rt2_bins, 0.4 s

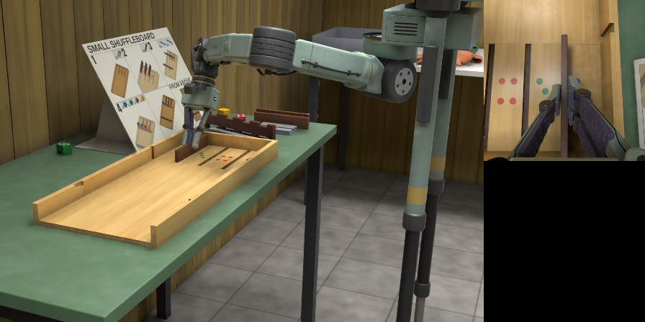R 690 161 43, 0 43 -90, 100 2 0, 8. Base. Camera -140 1724 543, 38 -87 -30, -91 -41 1

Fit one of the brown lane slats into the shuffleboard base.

0 128 128 133 128 127 128 206 128 128 128
